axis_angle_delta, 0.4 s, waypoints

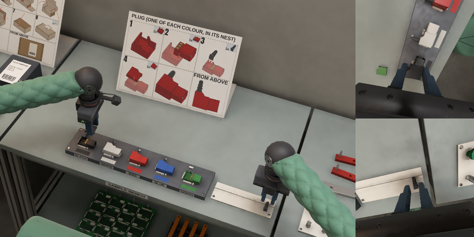R 691 -349 53, 0 0 -100, -1 -100 0, 20. L 709 265 101, 1 0 -100, -100 -9 -1, 35. Base. Camera -426 -402 1532, 65 21 -73, 36 -93 5

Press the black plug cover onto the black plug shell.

right position: 0.1 0.0 -0.1
left position: -1.1 2.4 -3.7; rotation: 0.03 0.07 -1.00 6.4; gripper: 2.3
base: 0.0 0.0 0.0
